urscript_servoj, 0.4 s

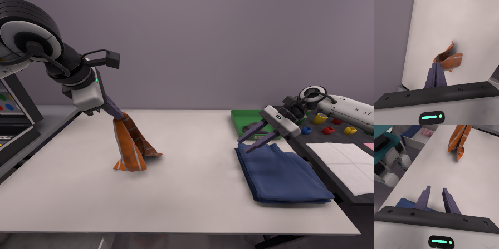R joints 83 58 -86 81 -50 80 -86, 480 -226 997, -13 67 -73, 98 22 2, 40. L joints 97 53 -71 115 -100 98 -5, 500 234 1131, 45 2 -89, -80 -43 -41, 2. Torso joints 398. Base. Head 0 40. Camera 155 0 1377, 77 0 -64, 0 -100 0
servoj([1.4447, 1.0172, -1.5007, 1.4066, -0.8803, 1.4018, -1.4939]) # right
rq_move(176) # right
servoj([1.6973, 0.9192, -1.2439, 2.0034, -1.7431, 1.7168, -0.0859]) # left
rq_move(252) # left
set_torso([0.398])
set_base([0.000, 0.000, 0.0000])
set_head([-0.0002, 0.6984])

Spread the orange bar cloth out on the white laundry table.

servoj([1.3640, 1.0024, -1.4651, 1.3892, -0.7801, 1.3192, -1.5067]) # right
servoj([1.7711, 0.8197, -1.2266, 2.0135, -1.7791, 1.7481, -0.1405]) # left
rq_move(255) # left
set_base([0.000, 0.000, -0.0001])
